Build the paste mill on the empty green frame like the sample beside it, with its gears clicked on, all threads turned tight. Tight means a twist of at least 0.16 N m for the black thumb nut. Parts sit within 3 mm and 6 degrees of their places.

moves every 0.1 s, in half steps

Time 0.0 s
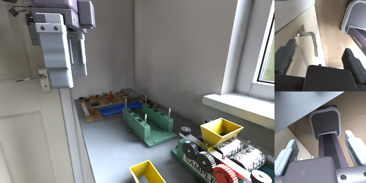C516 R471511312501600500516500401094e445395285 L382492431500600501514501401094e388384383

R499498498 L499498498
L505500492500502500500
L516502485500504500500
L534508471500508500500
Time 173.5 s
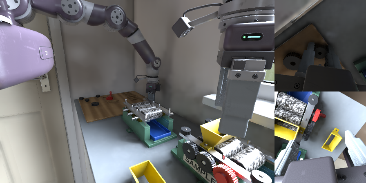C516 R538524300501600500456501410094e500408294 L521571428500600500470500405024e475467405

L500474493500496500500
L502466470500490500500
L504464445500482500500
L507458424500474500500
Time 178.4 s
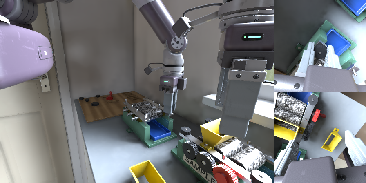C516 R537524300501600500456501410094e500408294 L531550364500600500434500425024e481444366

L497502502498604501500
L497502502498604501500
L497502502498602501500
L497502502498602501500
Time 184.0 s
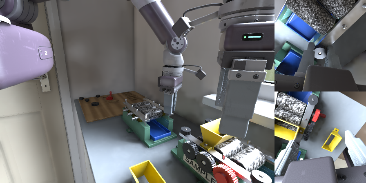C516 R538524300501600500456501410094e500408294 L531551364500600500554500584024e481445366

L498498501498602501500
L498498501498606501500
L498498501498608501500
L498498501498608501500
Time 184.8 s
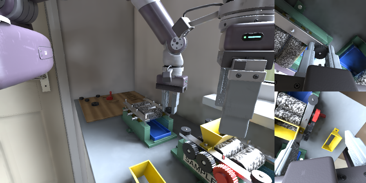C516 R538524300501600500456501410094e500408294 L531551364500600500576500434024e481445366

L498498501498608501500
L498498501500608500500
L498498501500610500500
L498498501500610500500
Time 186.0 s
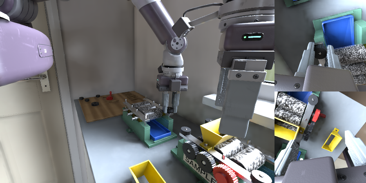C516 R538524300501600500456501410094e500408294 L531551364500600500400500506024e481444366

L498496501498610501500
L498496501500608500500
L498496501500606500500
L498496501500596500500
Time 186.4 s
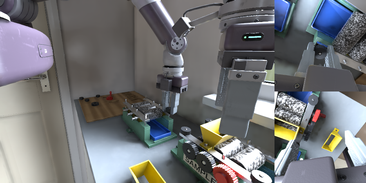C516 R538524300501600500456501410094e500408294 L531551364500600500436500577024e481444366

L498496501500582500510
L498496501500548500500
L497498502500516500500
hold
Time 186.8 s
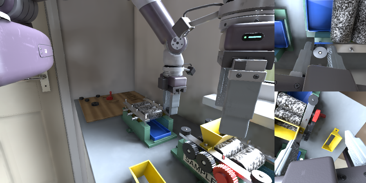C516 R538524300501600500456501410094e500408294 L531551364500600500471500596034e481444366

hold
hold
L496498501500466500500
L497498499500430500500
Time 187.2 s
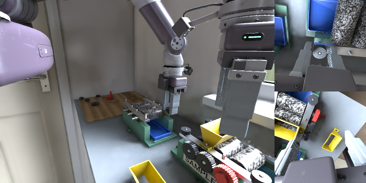C516 R538524300501600500456501410094e500408294 L531551364500600500454500589034e481444366

L497498499500408500500
L496498501500396500500
L497498502500392500500
L498498501502392499500
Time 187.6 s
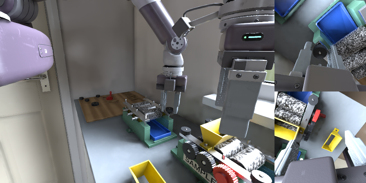C516 R538524300501600500456501410094e500408294 L531551364500600500405500530034e481444366

L498498501502392499500
L497498499500392500500
L496498501500392500500
L497498502500392500500
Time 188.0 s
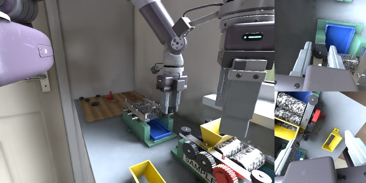C516 R538524300501600500456501410094e500408294 L530551364500600500413500451034e481444366

L498498501500392500500
L498498501500390500500
L497498499502392499500
L497498499502392499500
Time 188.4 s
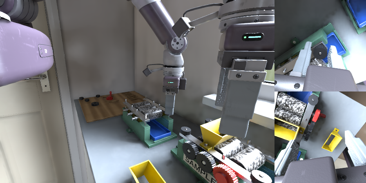C516 R538524300501600500456501410094e500408294 L531551364500600500478500402034e481445366

L496498501500392500500
L497498502500392500500
L498498501500390500500
L498498501500392500500
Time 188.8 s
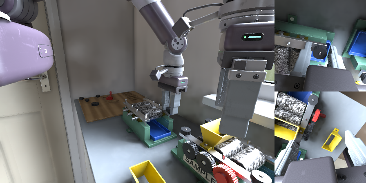C516 R538524300501600500456501410094e500408294 L531551364500600500557500418034e481445366

L496498501502392499500
L496498501502392499500
L498498501500392500500
L498498501499390498500
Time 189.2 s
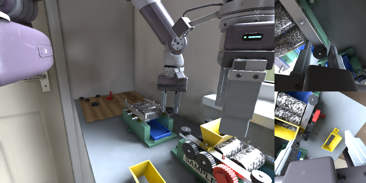C516 R538524300501600500456501410094e500408294 L531551364499600500597501477034e481445366

L498498501502392499500
L498496501502390499500
L497498499502392499500
L496498501500394500500
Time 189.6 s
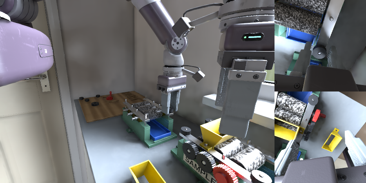C516 R538524300501600500456501410094e500408294 L531551364500600500583500556034e481445366

L496498501500402500500
L498498501502420499500
L498498501502454499500
L496498501500484500500
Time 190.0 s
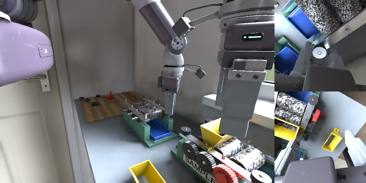C516 R538524300501600500456501410094e500408294 L531551364500600500539500592034e481445366

hold
L496500501500500500479
L498500501
hold
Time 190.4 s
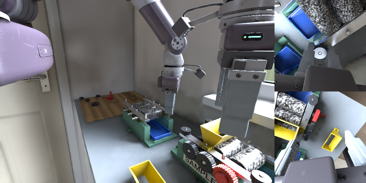C516 R537524300501600500456501410094e500408294 L531551364500600500537500593024e481445366

hold
L498498501499508498500
L498498501499536498500
L498498501500566500500
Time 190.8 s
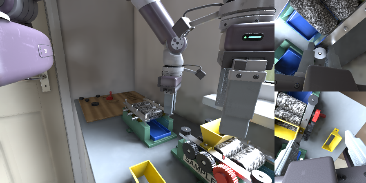C516 R538524300501600500456501410094e500408294 L531551364500600500554500584024e481445366

L498498501500590500500
L498498501499602498500
L498498501498608501500
L498498501498608501500
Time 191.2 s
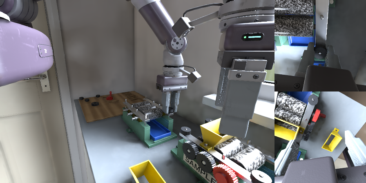C516 R538524300501600500456501410094e500408294 L531551364500600500597500522024e481445366

L498498501498610501500
L498498501498610501500
L498498501498608501500
L498498501498608501500
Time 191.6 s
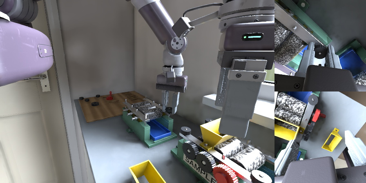C516 R538524300501600500456501410094e500408294 L531551364500600500582500443024e481445366

L498498501498610501500
L498498501500608500500
L498498501500608500500
L498498501498608501500
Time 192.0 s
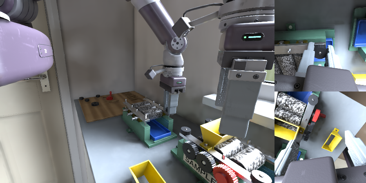C516 R538524300501600500456501410094e500408294 L531551364500600500513500401024e481445366

L498498501498608501500
Re499502503 L498498501500610500500e506496501
L498498501500610500500
L498498501498608501500
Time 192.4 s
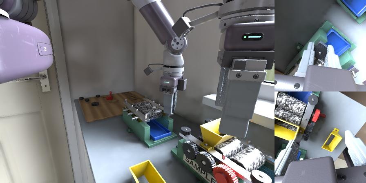C516 R538524300501600500456501410094e500408294 L531551364500600501436500423024e481445366

L497498502498610501500
L497498502498608501500
L498498501498608501500
L498498501498608501500
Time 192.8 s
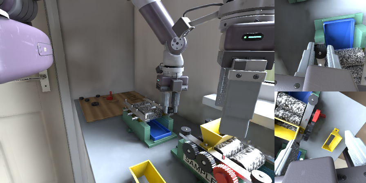C516 R538524300501600500456501410094e500408294 L531551364500600500400500495024e481445366

L498498501498610501500
L498498501498608501500
L498498501498608501500
L498498501500606500500
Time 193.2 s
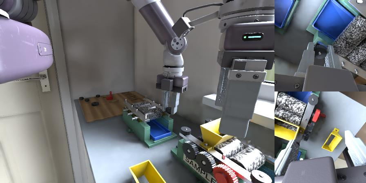C516 R538524300501600500456501410094e500408294 L531551364500600500429500570024e481445366

L498496501500598500500
L498496501500582500510
L498496501500548500500
L498496501500516500500
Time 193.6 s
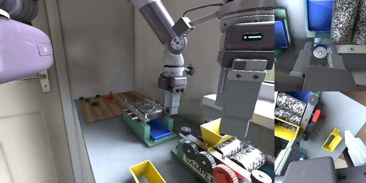C516 R538524300501600500456501410094e500408294 L531551364500600500470500595034e481445366

hold
L497498502500500500500
hold
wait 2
L497500499500466500500
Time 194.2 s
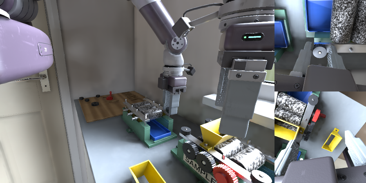C516 R538524300501600500456501410094e500408294 L531551364500600500467500594034e481445366

L497500499500430500500
L496498501500408500500
L497498502502396499500
L497498502502392499500
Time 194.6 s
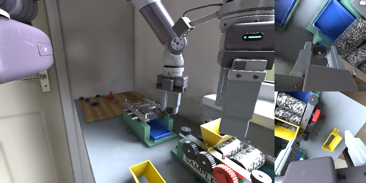C516 R538524300501600500456501410094e500408294 L531551364500600500413500550034e481445366

L497496499502392499500
L497496499500390500500
L498498501500390500500
L497500502502390499500
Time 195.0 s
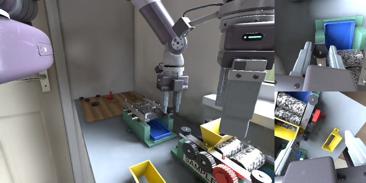C516 R538524300501600500456501410094e500408294 L531551364500600500405500469034e481445366

L496498501502392499500
L497498499500392500500
L497498499500390500500
L497498502500392500500
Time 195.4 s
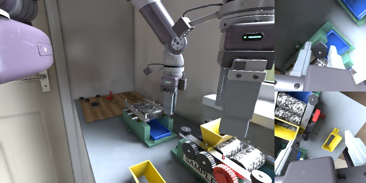C516 R538524300501600500456501410094e500408294 L531551364500600500450500413034e481445366

L497498502500392500500
L498498501502392499500
L497498499502392499500
L497498499500390500500
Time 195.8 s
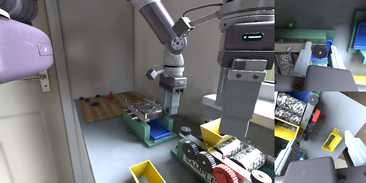C516 R538524300501600500456501410094e500408294 L531551364500600500539500408034e481445366

L498498501500392500500
L497498502502392499500
L496498501502392499500
L497498499499392498500
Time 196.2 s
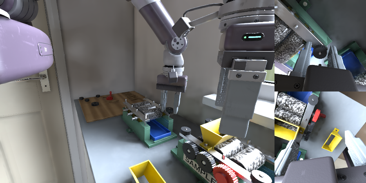C516 R538524300501600500456501410094e500408294 L531551364500600500594500467034e481445366

L498498501499392498500
L497498502502390499500
L496498501502392499500
L497498499500392500500
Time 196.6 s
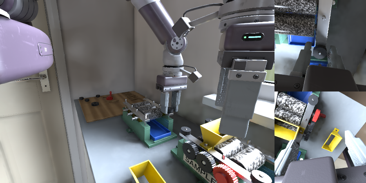C516 R538524300501600500456501410094e500408294 L530551364500600500588500547034e481445366

L498498501500394500500
L498498501502402499500
L496498501502418499500
L497498499500452500500
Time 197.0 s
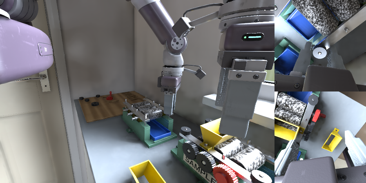C516 R538524300501600500456501410094e500408294 L531551364500600500544500590034e481445366

L498498501
hold
L497498502500500500479
hold
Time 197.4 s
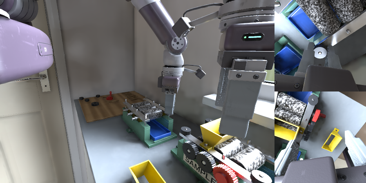C516 R538524300501600500456501410094e500408294 L531551364500600500537500593024e481445366

hold
hold
L497498502500506500500
L497498502500534500500
L497498502499564498500
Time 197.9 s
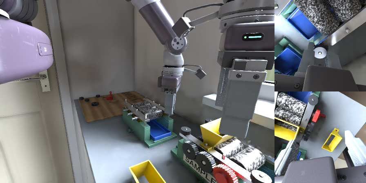C516 R538524300501600500456501410094e500408294 L531551364500600500547500588024e481445366

L497498502499586498500
L497498502500600500500
L497498502500604500500
L497498502498604501500
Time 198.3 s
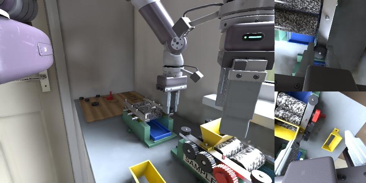C516 R538524300501600500456501410094e500408294 L531551364500600500593500536024e481445366

L497498502498602501500
L497498502498604501500
L497498502500604500500
L498498501500606500500
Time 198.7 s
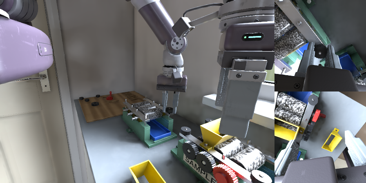C516 R538524300501600500456501410094e500408294 L531551364500600500592500461024e480445366

L498498501498606501500
L498498501498602501500
L498498501500604500500
L498498501500604500500
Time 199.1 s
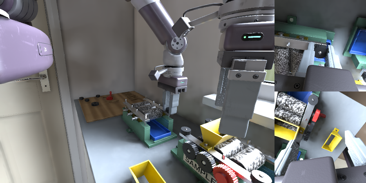C516 R538524300501600500456501410094e500408294 L530551364500600500536500407024e480445366

L498498501500604500500
L498498501500602500500
L498498501498602501500
L498498501498602501500
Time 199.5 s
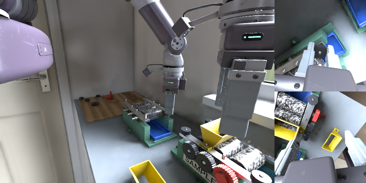C516 R538524300501600500456501410094e500408294 L530551364500600500460500408024e480445366

L498498501498604501500
L498498501498602501500
L498496501498592501500
L498496501498580501500
